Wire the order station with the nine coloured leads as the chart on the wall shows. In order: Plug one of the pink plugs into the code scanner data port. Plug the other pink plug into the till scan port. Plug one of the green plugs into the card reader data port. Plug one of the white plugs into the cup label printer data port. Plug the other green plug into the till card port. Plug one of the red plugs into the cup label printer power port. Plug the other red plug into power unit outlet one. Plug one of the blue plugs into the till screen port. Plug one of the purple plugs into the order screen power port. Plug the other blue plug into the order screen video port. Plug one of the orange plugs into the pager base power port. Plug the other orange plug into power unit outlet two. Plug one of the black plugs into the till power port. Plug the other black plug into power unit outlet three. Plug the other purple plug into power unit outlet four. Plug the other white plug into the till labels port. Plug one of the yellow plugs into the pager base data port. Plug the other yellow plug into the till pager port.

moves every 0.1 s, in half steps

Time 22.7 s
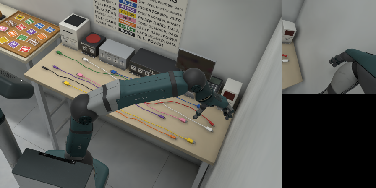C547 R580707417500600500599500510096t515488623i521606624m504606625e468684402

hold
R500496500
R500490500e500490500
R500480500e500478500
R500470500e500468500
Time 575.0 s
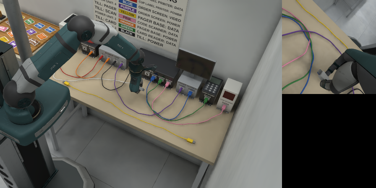C547 R518779518529580553462560430005t515533624i516560626m507545563e455659478

B452500501
Rt503513496 B449500501
B454500501
B466500501
B482500500
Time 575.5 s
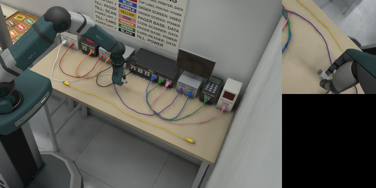C547 R495778531529580553462560430005t516533624i516560626m507545563e434659489

hold
R505502496
hold
hold
hold
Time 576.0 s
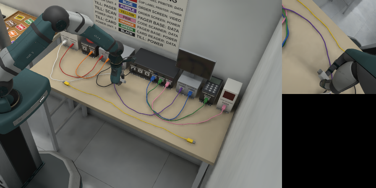C547 R495778531529580553462560430005t516533624i516560626m507545563e433659490

hold
hold
hold
R502500499 B499500500
R503500497 B498500500
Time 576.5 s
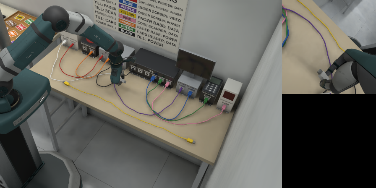C547 R495778531529580553462560430005t516533624i516560626m507545563e433659490

R505500496 B497500500
R507498495 B496500500
R509500495 B495500500
R511500494 B494500500
R514500493 B492500500
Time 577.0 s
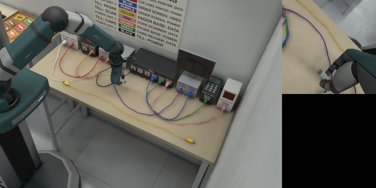C547 R495778531529580553462560430005t516533624i516560626m507545563e432660490

R516500492 B491500500
R516500492 B491500500
R518498491 B490500500
R519498489 B489500500
R521500488 B488500500
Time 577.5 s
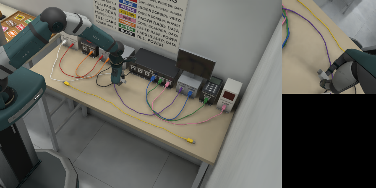C547 R495778530529580553462560430005t516533624i516560626m507545563e429662491

R523500487 B487500500
R525500487 B486500500
R525498487 B485500500
R526500484 B485500500
R526500484 B485500500
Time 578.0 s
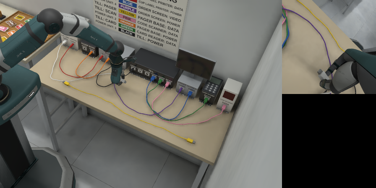C547 R495778530529580553462560430005t516533624i516560626m507545563e426665493

R529500485 B484500500
R529500485 B483500500
R528500483 B483500500
R530500483 B483500500
R532498484 B483500500
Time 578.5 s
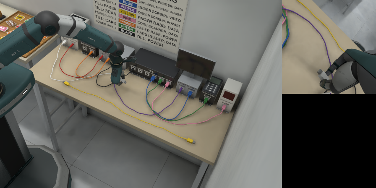C547 R495778530529580553462560430005t516533624i516560626m507545563e422669495

R531500485 B483500500
R529500485 B483500500
R530500483 B483500500
R530500483 B483500500
R529500485 B483500500
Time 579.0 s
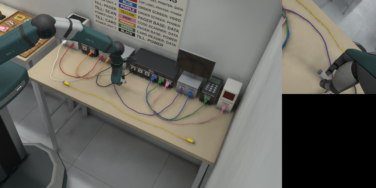C547 R495778530528580553462560430005t516533624i516560626m507545563e417674497

R529500485 B483500500
R528500483 B484500500
R526500484 B485500500
R527500486 B485500500
R527498486 B485500500
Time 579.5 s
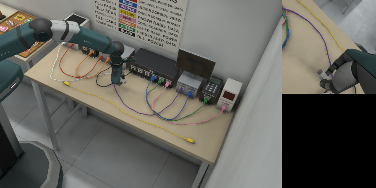C547 R495779530528580553462560430005t516533624i516560626m507545563e413679498

R523500487 B486500500
R521500488 B487500500
R521500488 B488500500
R520498491 B489500500
R518500491 B490500500
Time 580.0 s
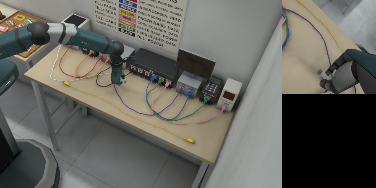C547 R495778531529580553462560430005t516533624i516560626m507545563e410685500

R516500490 B491500500
R516500490 B492500500
R512500493 B493500500
R511500494 B494500500
R509500495 B495500500
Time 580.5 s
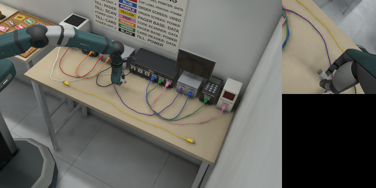C547 R495778530529580553462560430005t516533624i516560626m507545563e408689501

R507500495 B496500500
B497500500
R502500499
hold
hold
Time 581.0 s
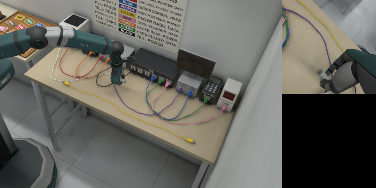C547 R495778530529580553462560430005t516533624i516560626m507545563e407691501

hold
hold
R500494494502482493500
R502488487503464486500
R503490480502454482500
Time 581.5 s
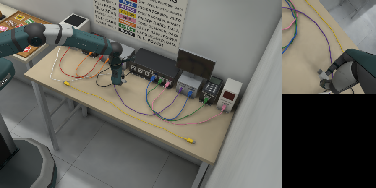C547 R495777529524577559479563425005t516533624i516560626m507545563e406686500

R502500476500450481500
R502504476499450479500
R504504475496450478500
R504504475494450479500
R502504476492452477500
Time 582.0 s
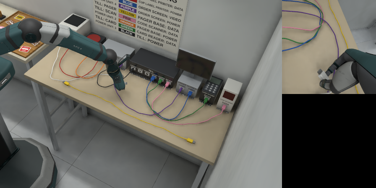C547 R496778523510577564527559424005t516533624i516560626m507545563e404678495

R503504478490452478500
R503504480487452477500
R502506482486452478500
R503506484484454478500
R503506486483454476500
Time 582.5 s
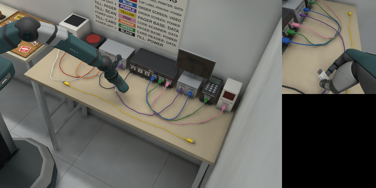C547 R496780518499584555569540440005t516533624i516560626m507545563e403674492

R503506490481454477500
R502508495479456478500
R505510502479456478500
R505514513477456478500
R506518523477456478500
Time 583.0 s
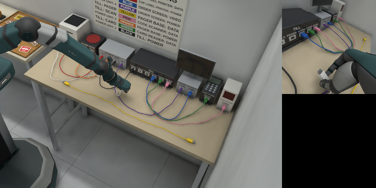C547 R497783518498593536594513470005t516533624i516560626m507545563e403674492

R507520531477458478500
R508518535481462482500
R504512524488478490500
R501504508496492495500
hold
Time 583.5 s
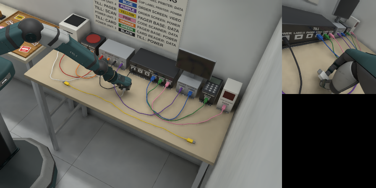C547 R499787523502597524600500491005t516533624i516560626m507545563e404678495

hold
hold
R501512502t502512497i501489497
R500522500t502510497i501491497
R500522500t502508498i501492498
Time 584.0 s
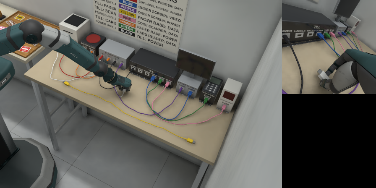C547 R499789523502597524600500491005t516534624i515561626m507545563e405679495

R500516500i501492498
R500512500t501506498i501493498m500500501
R500510500m500500502
Rt501505499i501493498
Rm500499502
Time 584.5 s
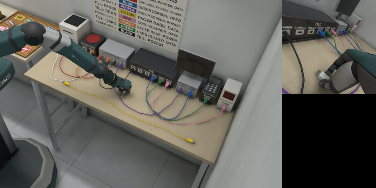C547 R499792523502597524600500491005t517533624i515561626m507545565e406682495

Rt500505499i501494498m500499502
hold
Rm500500502
R499500498502502499500
R499502496512514498500
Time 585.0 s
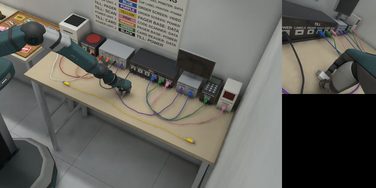C547 R499792523503597526599500489005t517533625i515561626m507544567e406682495

R497502497522526496500
R496502495528532494500i501495499
R496502495531532493500
R496504495533530490500
R496504495532528488500
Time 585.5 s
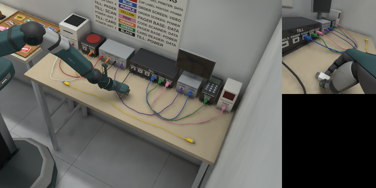C547 R499792523520585548592500461005t516533624i516561626m507544567e405681494

R497504497532526484500
R499506498534524481500
R502506499534522481500
R502506499535520479500
R500508500534516477500
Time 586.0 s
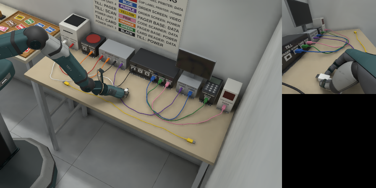C547 R500793523545562565582500443005t516533624i516561626m507544567e407686494

R501506502534514475500
R503506503535512474500
R503508501534510475500
R500506500520506484500
R500502500508502493500t499504499i501493498m500500501
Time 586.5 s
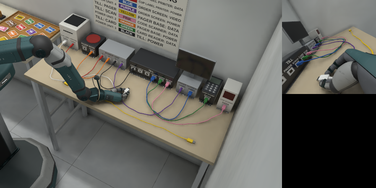C547 R501793524559535573577501436005t516533624i516561626m507544567e410698495

R500500500501500497500
hold
Rt500506498i501492498
Rt500510497i501488496m500500499
Rt501513496i502486495m500500497
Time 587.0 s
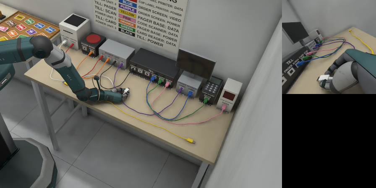C547 R501793524560534573577500436004t515533624i515560626m507544567e410698495

R500494500
R502488499m500500497
R502484499i502487496m500501498
R500480500
R500474500
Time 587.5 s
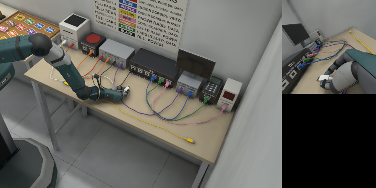C547 R501789524560534573577500436005t515533624i516560626m507545564e409695495

R500472500
R500482500
hold
hold
hold
R504486511498498501500
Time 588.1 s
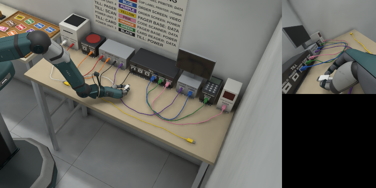C547 R501786524560534573577500436005t515533624i516559626m507545564e409692495

R511474526494494502500
R521474548490490502500
R530480566488488502500
R539496573488488502500
R543508565492490501500
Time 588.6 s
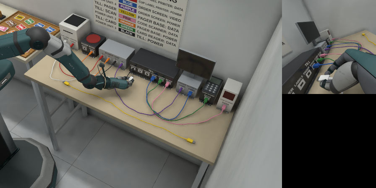C547 R507782537553541574582496443005t515533624i516559626m507545564e407691500

R538516552494492502500
R529516539496494501500
R516510520
hold
R501500497
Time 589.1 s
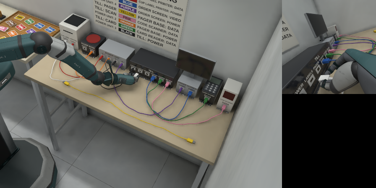C547 R514785546549544575585495447005t515533624i516559626m507545564e408699503

hold
R500500500
R504502505
R508504510501498502500
R509504514
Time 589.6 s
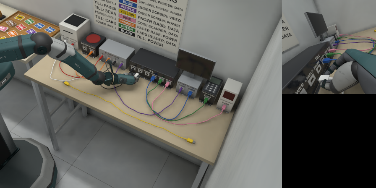C547 R514785547549544575585496447005t515533624i516559626m507545564e408701504

R509502514499498503500
R509502514
R507500512
R507500512
R506498511500500500500
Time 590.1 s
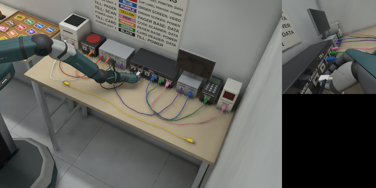C547 R517786551547545576586497449005t515533624i516559626m507545564e408704505

R505500507
R505500507500500500500
hold
hold
hold
